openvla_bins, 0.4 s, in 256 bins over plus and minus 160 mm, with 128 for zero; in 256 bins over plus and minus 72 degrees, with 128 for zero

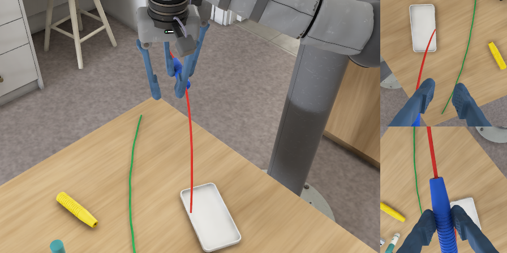R -22 -128 954, -10 83 55, 97 -3 23, 23. L -42 -71 812, -4 71 70, -99 8 -14, 26. Camera 853, 4 -71 -70

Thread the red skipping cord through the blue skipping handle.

180 180 107 133 118 133 29 159 174 83 128 128 128 54
